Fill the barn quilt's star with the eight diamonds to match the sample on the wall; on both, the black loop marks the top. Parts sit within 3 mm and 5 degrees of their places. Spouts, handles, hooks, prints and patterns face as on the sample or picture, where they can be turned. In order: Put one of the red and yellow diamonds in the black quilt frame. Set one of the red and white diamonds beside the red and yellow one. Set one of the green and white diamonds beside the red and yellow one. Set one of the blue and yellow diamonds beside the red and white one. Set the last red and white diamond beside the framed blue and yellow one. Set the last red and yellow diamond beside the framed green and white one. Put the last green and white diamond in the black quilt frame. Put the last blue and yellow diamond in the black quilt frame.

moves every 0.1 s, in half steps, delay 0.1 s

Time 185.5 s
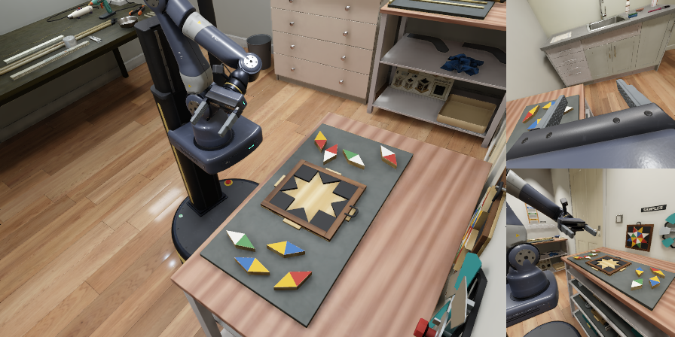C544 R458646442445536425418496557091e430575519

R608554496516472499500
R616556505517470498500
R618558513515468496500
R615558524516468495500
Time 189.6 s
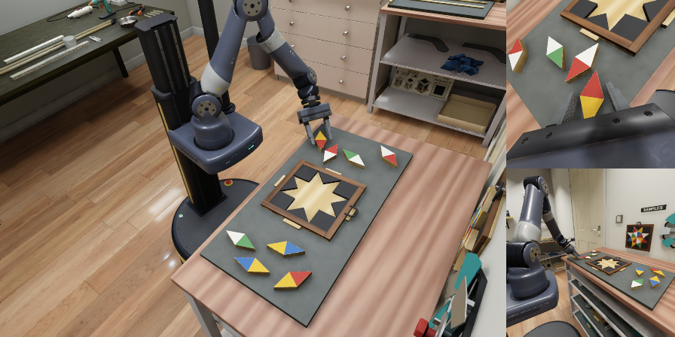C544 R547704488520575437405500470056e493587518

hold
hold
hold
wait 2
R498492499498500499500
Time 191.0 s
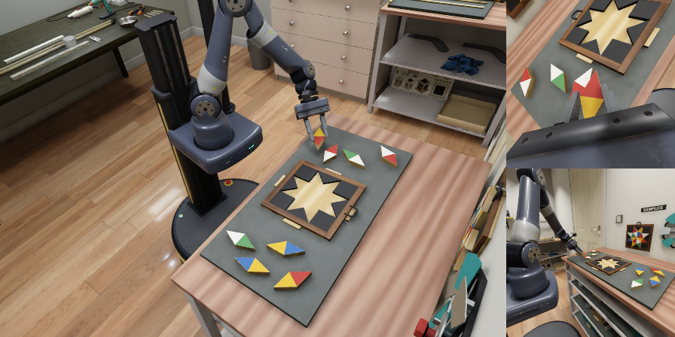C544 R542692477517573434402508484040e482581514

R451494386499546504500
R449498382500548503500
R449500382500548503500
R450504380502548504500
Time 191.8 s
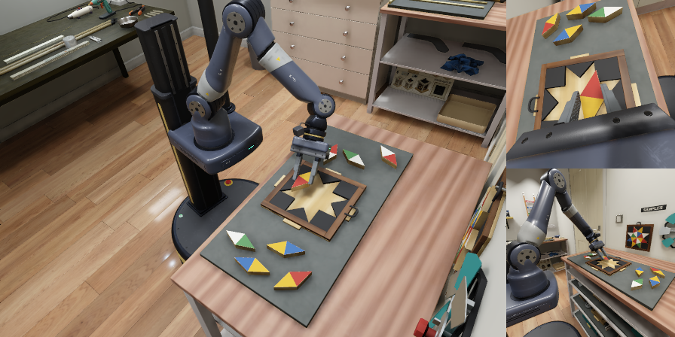C544 R522694427468575442413502550040e488587490

R478520449502520501500
R488516476502510501500
R494510491
hold
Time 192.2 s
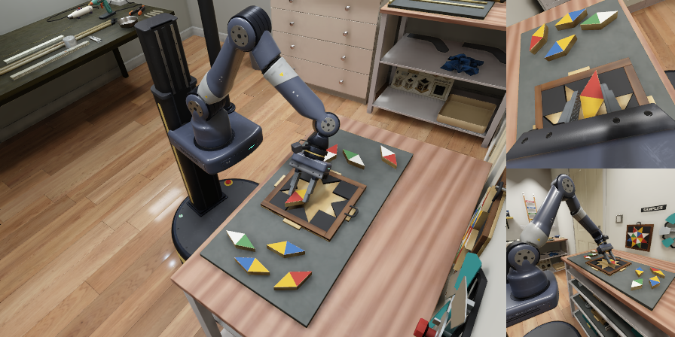C544 R518698418460575448421501561040e492593480

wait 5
R499500502
hold
hold
R499498502
hold
hold
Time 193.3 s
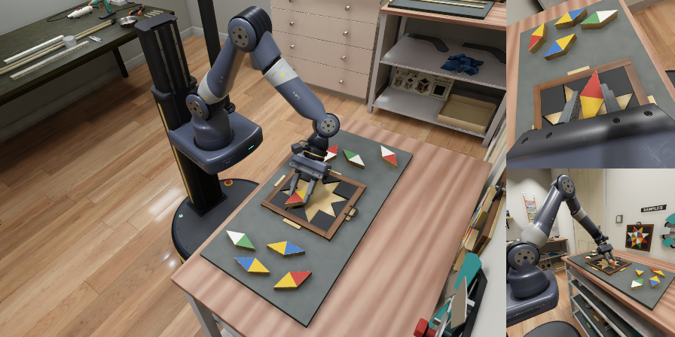C544 R518698418460575448421500561040e492593480

hold
R500504500499500502500
R503508500
R502510501499498502500
R497508500
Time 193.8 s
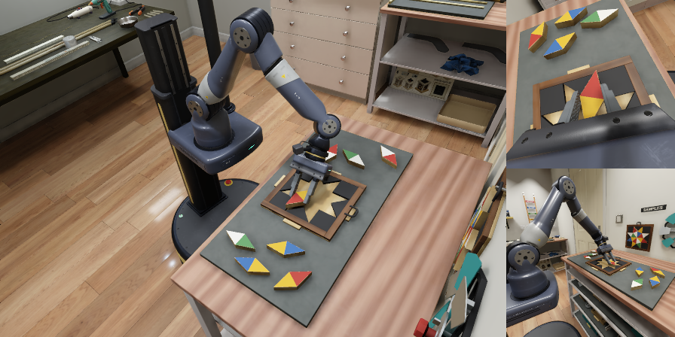C544 R519699418460575447421500561040e493594480

R496508499
R494510498
R494508498
R496506499
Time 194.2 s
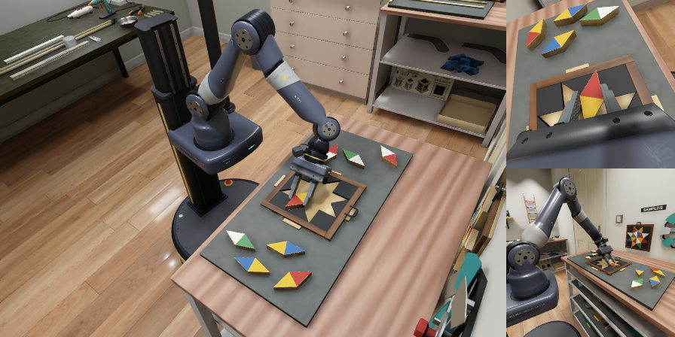C544 R518702417460574447420500560040e494595479

R497504500
hold
hold
R497500500500500500514
hold
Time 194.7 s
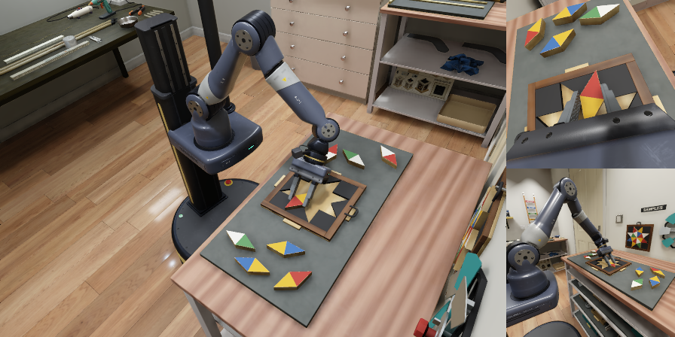C544 R518702417460575447420500560040e494595478

hold
hold
R500496500
R500490500
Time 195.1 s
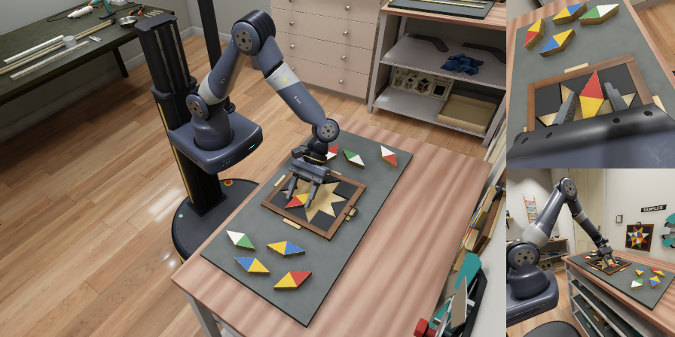C544 R518703417460575447420500560054e494595478

R500482500498500499500
R499474502496500495500
R503470510496498495504
R513468522498494496500
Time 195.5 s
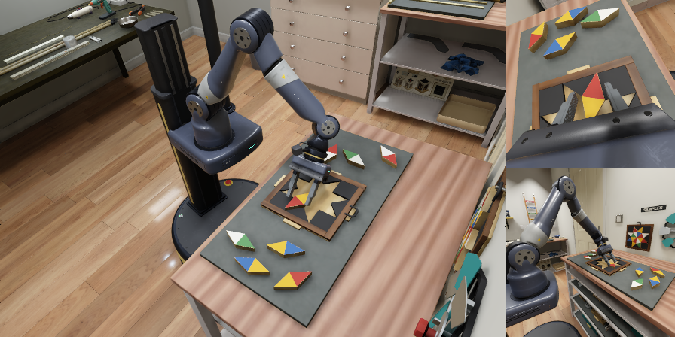C544 R518699417461575446420502560054e493593480

R528470543500490497500
R544478571500484500500
R557488591500478503500
R564494601500476503500
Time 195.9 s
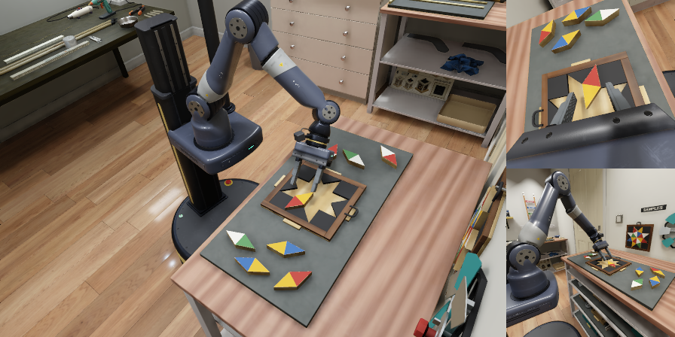C544 R524693427467575442416504554058e491589487

R566500605500476503500
R566504605502476501500
R566506605503476502500
R563508600503478502500
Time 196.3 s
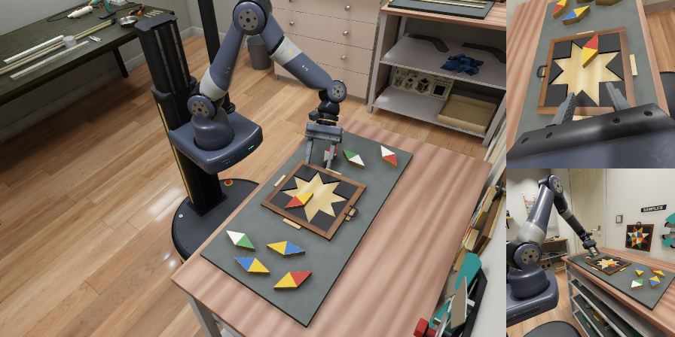C544 R539693449476574437407502538058e495589499

R555512584502482501500
R538512559500486500500
R522510534500492500500
R508508516
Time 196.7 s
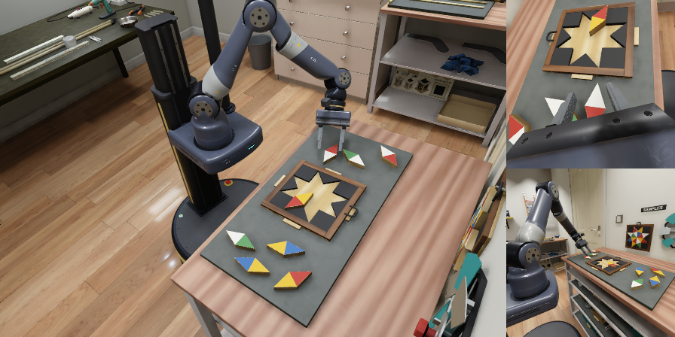C544 R550695468484574435403500524058e500592508

R502504504502500501500
hold
hold
hold
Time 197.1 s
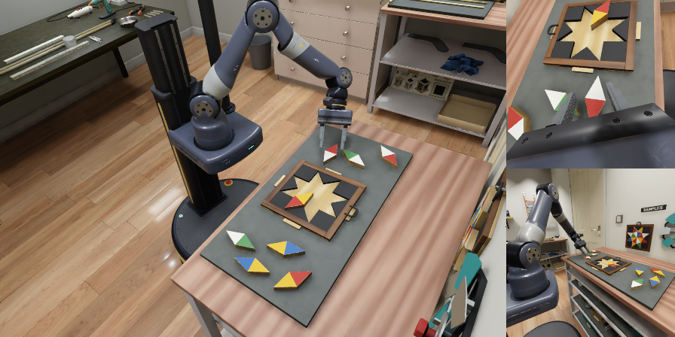C544 R552697470484574435403499523058e501593509

hold
R497500500
hold
hold
R498498499
hold
hold
R498498499
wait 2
R496504499500498500500
R496512499498498499500
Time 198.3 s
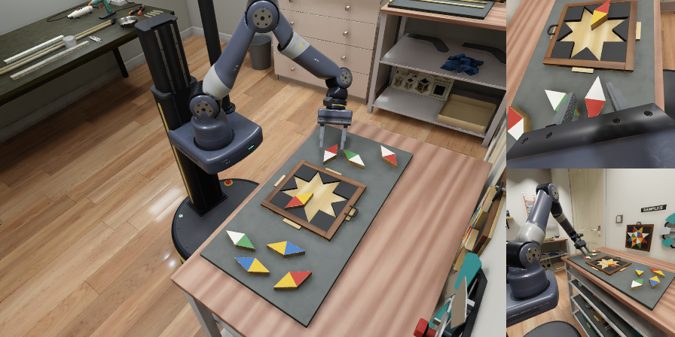C544 R552697470484574435403499523058e501593509

R497520500498498499500
R497524500
R496522499
R496518499
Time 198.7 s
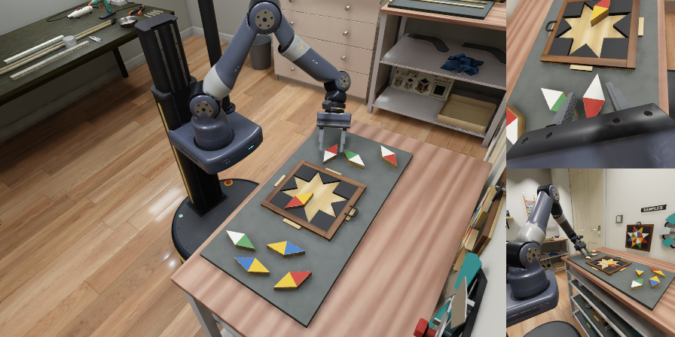C544 R551700470485574434402500522058e503594509

R498512499
R500508500500498500474
hold
R497500500
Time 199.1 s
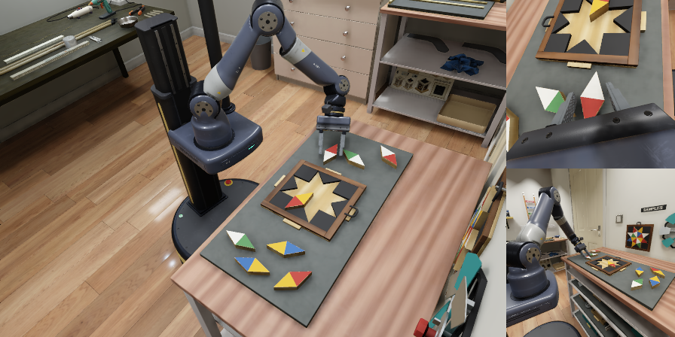C544 R551704469486574434402500521057e505596509

hold
hold
hold
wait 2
R498490499500502497500
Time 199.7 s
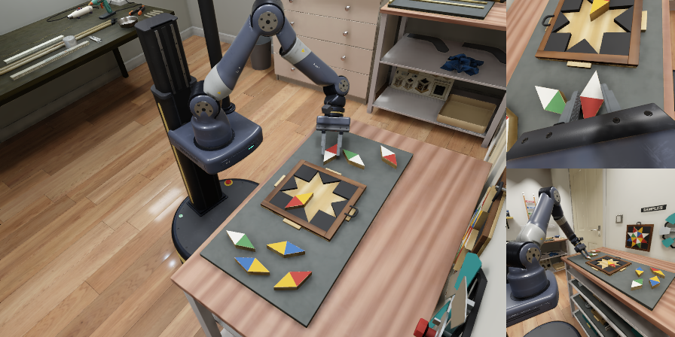C544 R551704470486574434402500521040e505596509

R499480502499502494500
R497468500499502492500
R498458496500500490500
R490454480500496490500
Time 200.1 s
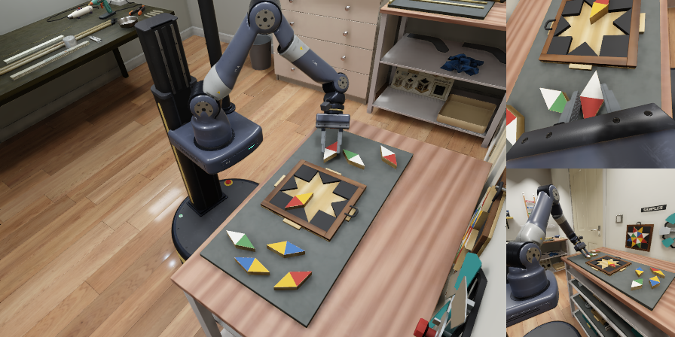C544 R551700470488574434403504522040e502593509

R481454458500492493500
R471464428501486496500
R461476403498484499500
R454486385499482502500
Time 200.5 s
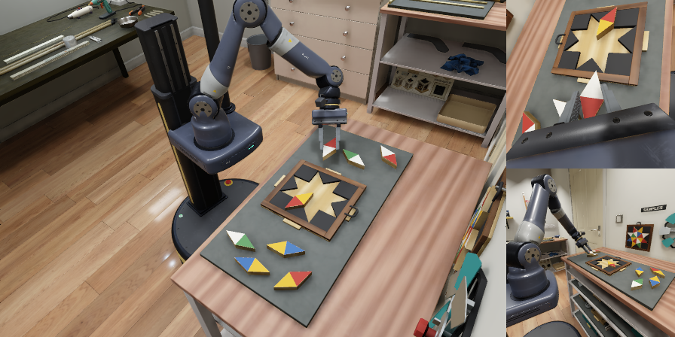C544 R548691461496575434402509516040e492586506

R453496380498480503500
R449502374498480503500
R450506377498480506500
R452512384498480506500
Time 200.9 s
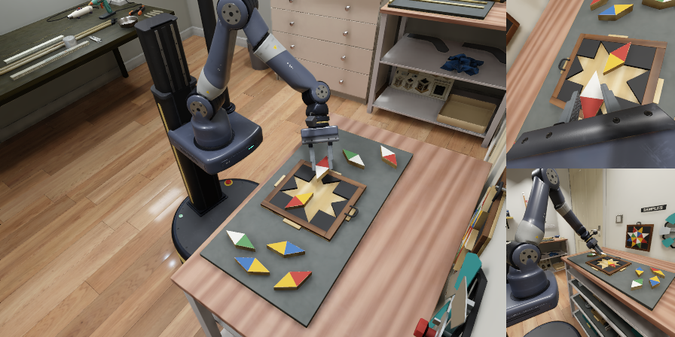C544 R540690438503574433400507504040e484583495

R457516395498482506500
R467518418498486506500
R477518445499492504500
R489514474500496503500
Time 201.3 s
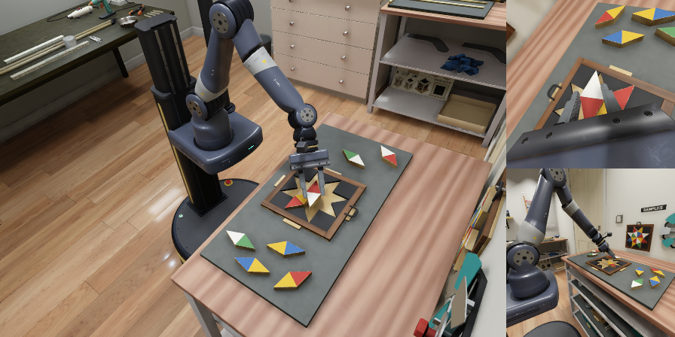C544 R530693413509574433401502489040e481585484

R496508492
hold
R500500500
hold
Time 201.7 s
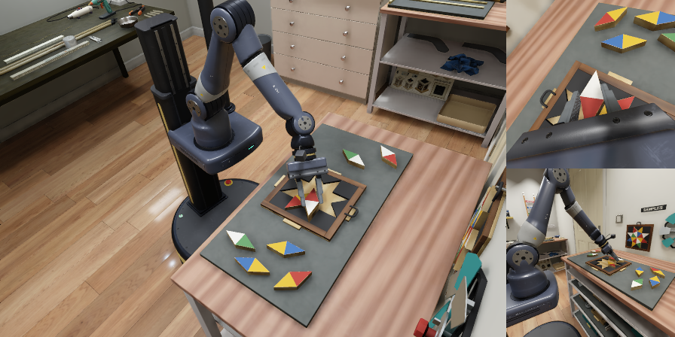C544 R528696409509574434401500487040e481586481

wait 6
R499502502
R500506500497498500500
R503508500
R500510500
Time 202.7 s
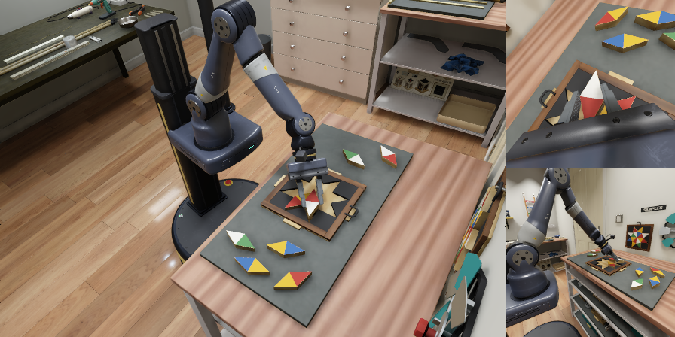C544 R529697409509573433401500487040e482587481

R499510502
R496510505
R497508508
R497506508
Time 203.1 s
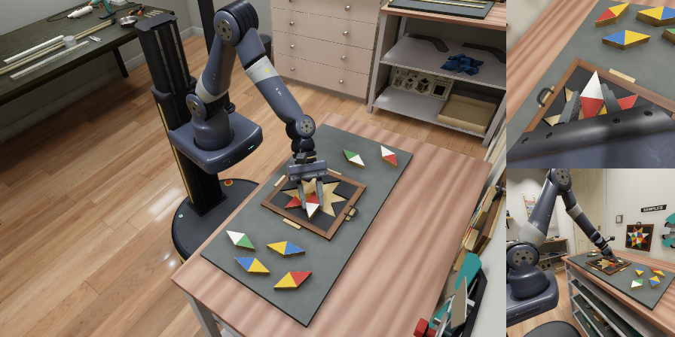C544 R529699409509573433401500487040e483588480

R498506506
R498508503
R499508502
R498508499
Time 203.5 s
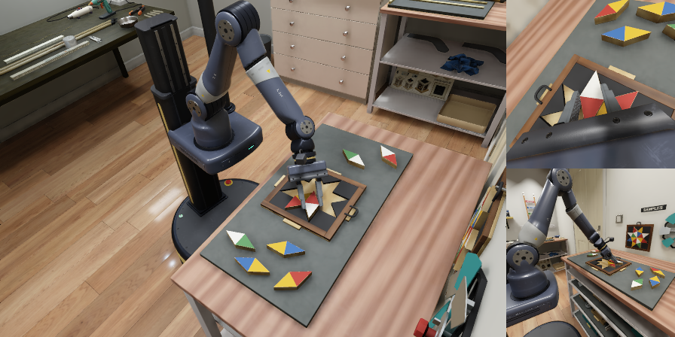C544 R529700411509573433401500486040e484588480

R497506498
R497506498
R498506499
R498502499
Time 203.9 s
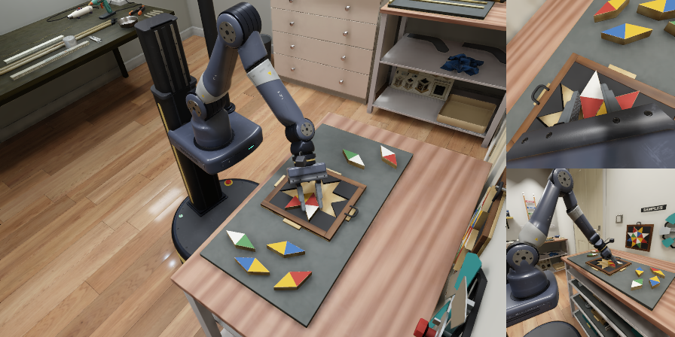C544 R529702410509573433401500486040e485589479

R497498500
hold
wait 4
R500500500500500500514
hold
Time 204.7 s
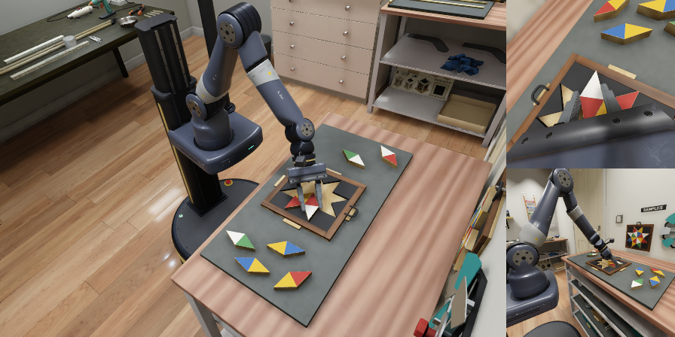C544 R528702410509573433401500486040e485589479

hold
hold
R497496500
R497490500
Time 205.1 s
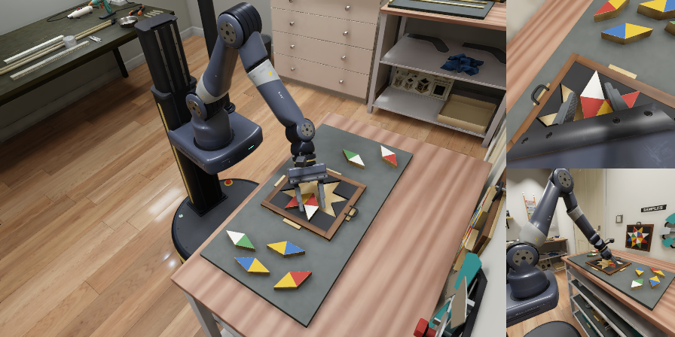C544 R529702410509573433401500486054e485589479

R497484500498500499500
R500476500496500495500
R505472506496498495504
R514468521495498496500
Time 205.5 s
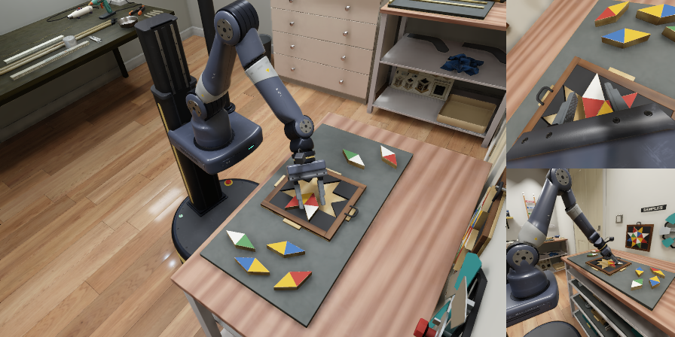C544 R529699410511572432401502486055e484588480

R530470540
R552476567498498499500
R570484590500498500500
R580492603500498503500
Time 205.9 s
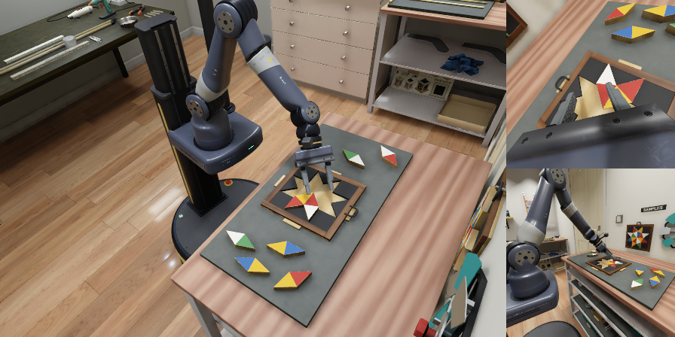C544 R535693419513571430401503485058e483585487

R584500608502498504500
R584504608
R584504608504500501500
R578508599504502501500
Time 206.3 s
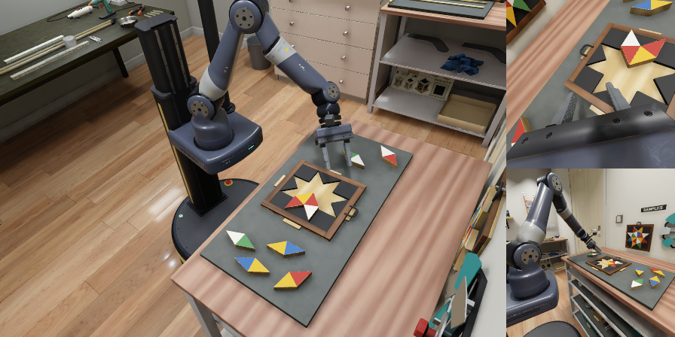C544 R555693445512572431401501484058e492588497

R571512589504502501500
R552512567504502501500
R532510541504502501500
R514506518
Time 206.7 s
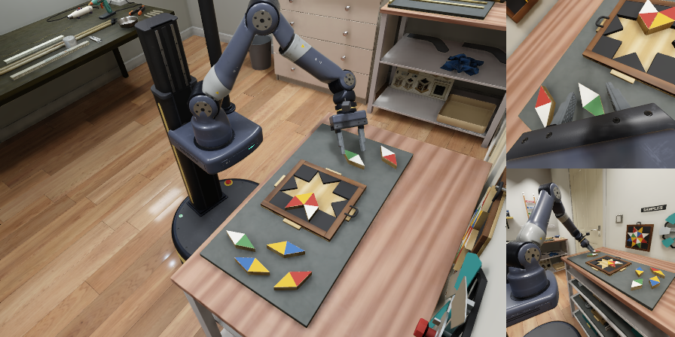C544 R569695462509574433401500486058e502593506

R504504505
R498500499500500500500
hold
hold
hold
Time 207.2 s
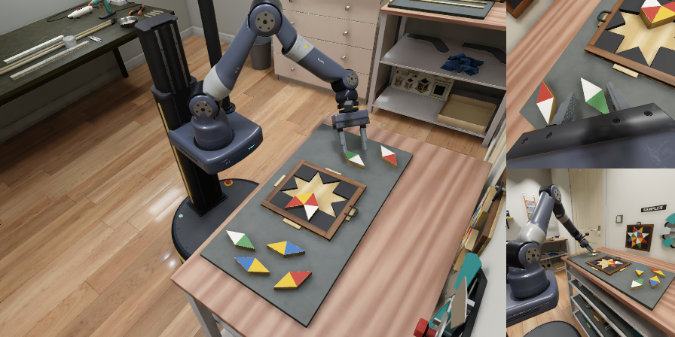C544 R570696464509574434401500486058e503595507

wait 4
R496498499
hold
hold
R498506499
R497512500
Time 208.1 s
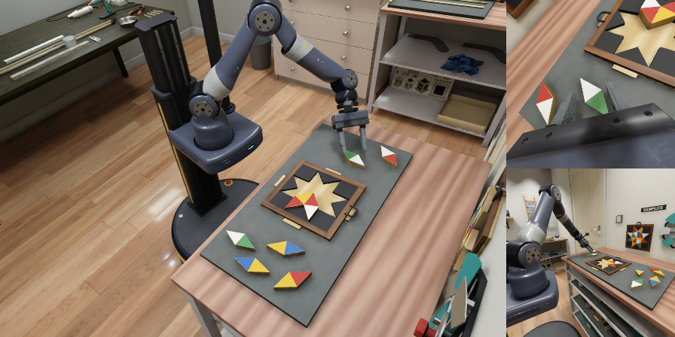C544 R570696464509574434401500486058e503594507

R497520500
R497524500498498499500
R497524500
R497520500
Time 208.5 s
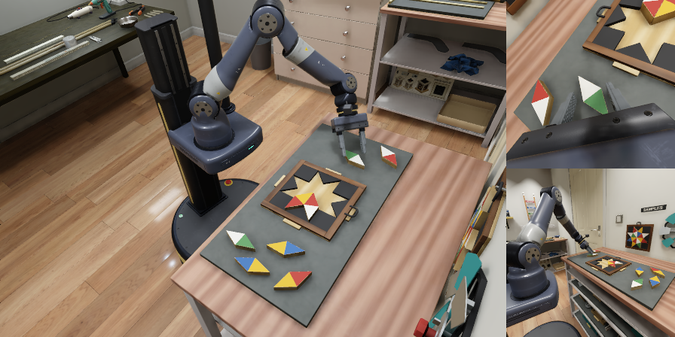C544 R570700464510574433401500486058e505596506

R497512500
R497506500500500500474
R498502499
R498500499
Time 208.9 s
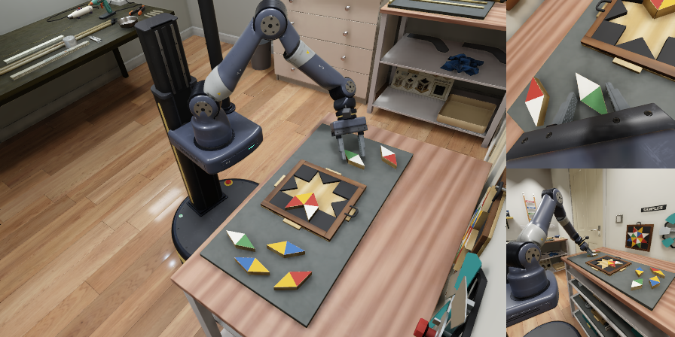C544 R570703464510574433401500486056e507598506

hold
hold
hold
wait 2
R497490500501500498490
